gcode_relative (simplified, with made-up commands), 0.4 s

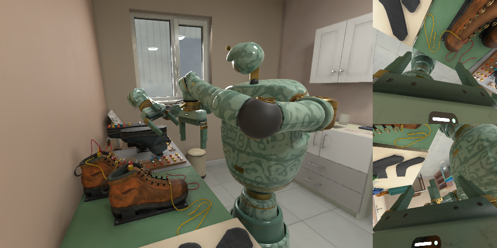R 428 -154 1103, -42 66 -62, -89 -44 14, 110. L 393 -13 1071, 0 0 -100, 13 -99 0, 110. Base. Camera 710 511 1280, -47 -85 -22, -87 49 -3

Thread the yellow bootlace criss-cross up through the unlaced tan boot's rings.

T1 G91 G1 X26.1 Y-31.0 Z-21.7 A-14.5 B-3.5 C-14.2 S110.0
